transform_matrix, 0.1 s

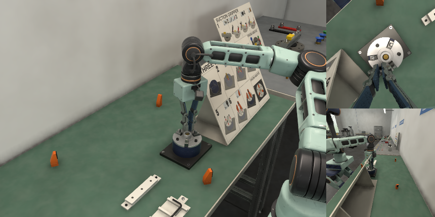R 465 -137 936, -1 1 -100, 39 92 1, 8. Base. Camera -5 614 1573, 51 -67 -54, -79 -61 0
matrix: -0.923 0.385 -0.005 0.465 0.385 0.923 0.011 -0.137 0.009 0.008 -1.000 0.936; gripper: 0.008
base: 0.000 0.000 0.000

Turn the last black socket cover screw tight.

matrix: -0.909 0.417 -0.005 0.465 0.417 0.909 0.011 -0.137 0.009 0.008 -1.000 0.936; gripper: 0.000
